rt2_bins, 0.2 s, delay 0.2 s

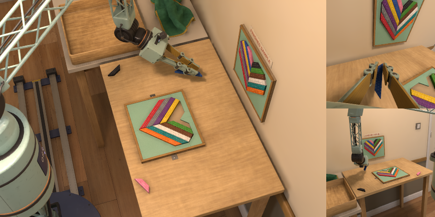R 812 304 888, 72 -44 -54, -52 -85 -1, 19. Camera 363 -850 2343, 15 56 -82, 95 -30 -3

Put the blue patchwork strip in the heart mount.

0 113 110 129 127 126 81 255
